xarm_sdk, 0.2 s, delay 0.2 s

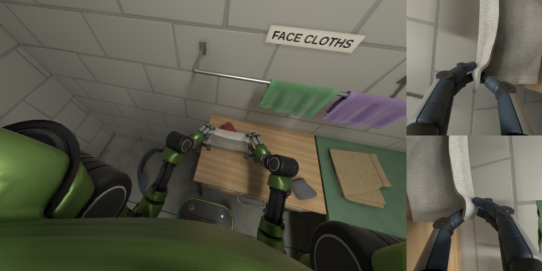R 495 -123 1008, 86 44 -26, 29 0 96, 0, tips 0 -5 145, 12 5 147, -12 9 146. L 495 73 1008, 85 -45 -26, -29 0 -96, 0, tips 0 7 146, 12 -4 148, -12 -4 147. Base. Head 14 60. Camera 96 16 1637, 49 12 -87, 24 -97 0
right.set_servo_cartesian([495.4, -123.1, 1008.0, 105.4, -7.2, 115.2])
right.set_gripper_position(0)
right.move_thumb(0.0, -5.5, 145.3)
right.move_index(11.5, 5.5, 147.3)
right.move_middle(-11.5, 9.0, 146.5)
left.set_servo_cartesian([495.4, 72.5, 1008.0, -105.4, -7.4, -115.8])
left.set_gripper_position(0)
left.move_thumb(0.0, 6.8, 145.6)
left.move_index(11.5, -4.0, 147.6)
left.move_middle(-11.5, -3.9, 146.7)
base.move(0.0, 0.0, 0.0)
head.move(13.9, 60.0)

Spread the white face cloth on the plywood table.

right.set_servo_cartesian([458.5, -122.4, 961.4, 112.0, -10.1, 113.7])
right.set_gripper_position(1)
right.move_thumb(0.0, 22.5, 127.0)
right.move_index(11.5, -17.5, 134.0)
right.move_middle(-11.5, -12.6, 134.9)
left.set_servo_cartesian([458.5, 72.8, 961.2, -112.1, -10.2, -114.5])
left.move_thumb(0.0, -21.6, 127.8)
left.move_index(11.5, 20.6, 133.8)
left.move_middle(-11.5, 17.1, 135.1)
base.move(0.0, 0.1, 0.0)
